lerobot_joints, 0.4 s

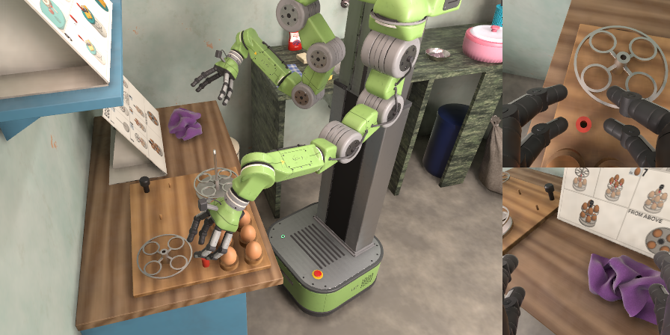R joints 70 -45 51 116 105 -129 76, 359 -346 162, 81 20 -55, 25 -97 0, 126, tips 18 -74 147, 18 74 147, -18 74 147, -18 -74 147. L joints 7 -3 62 48 34 -81 98, 695 229 89, 63 -9 -77, -14 -99 0, 37, tips 18 27 147, 18 -26 147, -18 -26 146, -18 26 146. Torso joints 684. Base. Camera 930 852 884, -41 -65 -63, -84 54 -1
{"right_j1.pos": 69.9, "right_j2.pos": -44.7, "right_j3.pos": 51.0, "right_j4.pos": 116.0, "right_j5.pos": 104.8, "right_j6.pos": -128.5, "right_j7.pos": 76.4, "right_grip.pos": 100, "right_thumb_x.pos": 18.4, "right_thumb_y.pos": -73.8, "right_thumb_z.pos": 146.7, "right_index_x.pos": 18.4, "right_index_y.pos": 73.6, "right_index_z.pos": 146.7, "right_middle_x.pos": -18.4, "right_middle_y.pos": 73.6, "right_middle_z.pos": 146.7, "right_ring_x.pos": -18.4, "right_ring_y.pos": -73.6, "right_ring_z.pos": 146.7, "left_j1.pos": 6.8, "left_j2.pos": -2.6, "left_j3.pos": 62.2, "left_j4.pos": 47.6, "left_j5.pos": 33.5, "left_j6.pos": -81.2, "left_j7.pos": 98.0, "left_grip.pos": 29, "left_thumb_x.pos": 18.4, "left_thumb_y.pos": 26.9, "left_thumb_z.pos": 146.6, "left_index_x.pos": 18.4, "left_index_y.pos": -26.2, "left_index_z.pos": 146.6, "left_middle_x.pos": -18.4, "left_middle_y.pos": -26.4, "left_middle_z.pos": 146.2, "left_ring_x.pos": -18.4, "left_ring_y.pos": 26.3, "left_ring_z.pos": 146.4, "t1.pos": 683.9, "forward.pos": 0.0, "left.pos": 0.0, "turn_left.pos": 0.0}

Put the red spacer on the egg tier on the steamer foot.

{"right_j1.pos": 69.9, "right_j2.pos": -44.7, "right_j3.pos": 51.0, "right_j4.pos": 116.0, "right_j5.pos": 104.7, "right_j6.pos": -128.5, "right_j7.pos": 76.4, "right_grip.pos": 100, "right_thumb_x.pos": 18.4, "right_thumb_y.pos": -73.8, "right_thumb_z.pos": 146.7, "right_index_x.pos": 18.4, "right_index_y.pos": 73.6, "right_index_z.pos": 146.7, "right_middle_x.pos": -18.4, "right_middle_y.pos": 73.6, "right_middle_z.pos": 146.7, "right_ring_x.pos": -18.4, "right_ring_y.pos": -73.6, "right_ring_z.pos": 146.7, "left_j1.pos": 7.1, "left_j2.pos": -2.1, "left_j3.pos": 61.5, "left_j4.pos": 47.3, "left_j5.pos": 33.2, "left_j6.pos": -80.4, "left_j7.pos": 97.4, "left_grip.pos": 29, "left_thumb_x.pos": 18.4, "left_thumb_y.pos": 26.4, "left_thumb_z.pos": 147.0, "left_index_x.pos": 18.4, "left_index_y.pos": -26.0, "left_index_z.pos": 146.6, "left_middle_x.pos": -18.4, "left_middle_y.pos": -26.7, "left_middle_z.pos": 146.3, "left_ring_x.pos": -18.4, "left_ring_y.pos": 26.2, "left_ring_z.pos": 146.4, "t1.pos": 683.9, "forward.pos": 0.0, "left.pos": 0.0, "turn_left.pos": 0.0}
